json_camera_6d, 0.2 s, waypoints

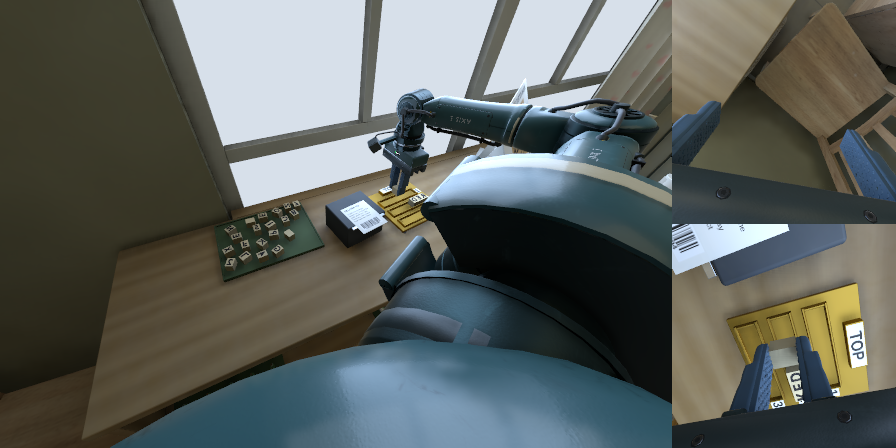R 166 -100 676, -1 71 70, -47 -63 62, 23. L -507 84 259, 0 71 71, -65 54 -54, 110. Base. Head -50 45. Camera 1292, 0 -71 -71
{"right": {"position": [0.166, -0.100, 0.676], "rotation": [-0.883, 0.324, -0.340, -0.469, -0.625, 0.624], "gripper": 0.023}, "left": {"position": [-0.507, 0.084, 0.259], "rotation": [0.763, 0.458, -0.457, -0.647, 0.540, -0.538], "gripper": 0.110}, "base": [0.000, 0.000, 0.000], "head": [-0.866, 0.785]}

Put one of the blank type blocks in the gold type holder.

{"right": {"position": [0.200, -0.094, 0.706], "rotation": [-0.867, 0.350, -0.355, -0.499, -0.611, 0.615], "gripper": 0.000}, "left": {"position": [-0.508, 0.084, 0.259], "rotation": [0.762, 0.457, -0.458, -0.647, 0.540, -0.539], "gripper": 0.110}, "base": [0.000, 0.000, 0.000], "head": [-0.866, 0.785]}
